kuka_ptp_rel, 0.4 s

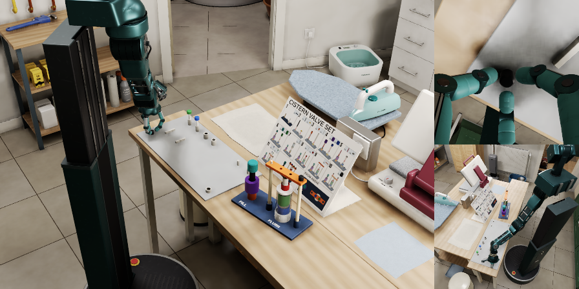R joints -96 25 47 38 -49 115, -18 458 33, 0 0 -100, 78 -63 0, 25, tips 0 -21 152, 18 10 152, -18 10 152. Torso joints 836. Base. Camera 620 -1556 1431, -14 80 -58, 99 16 -1

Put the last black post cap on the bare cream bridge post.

PTP_REL {A1 0.02, A2 0.78, A3 -2.65, A4 1.09, A5 1.46, A6 -1.61}
GRIP(12.7)
SET_thumb({thumb_x 0.0, thumb_y 6.9, thumb_z 0.7})
SET_index({index_x -3.5, index_y -1.8, index_z 0.7})
SET_middle({middle_x 4.5, middle_y -2.3, middle_z 0.7})
